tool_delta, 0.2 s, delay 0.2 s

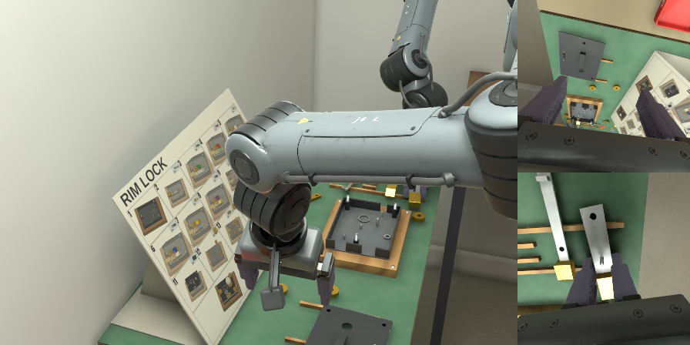R 320 806 1246, 0 100 0, 98 0 -19, 24. L 31 619 727, 11 93 36, -95 -1 31, 94. Base. Camera 826, -1 52 86, 100 2 0

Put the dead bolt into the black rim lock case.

R494498459500500500476 B500500500
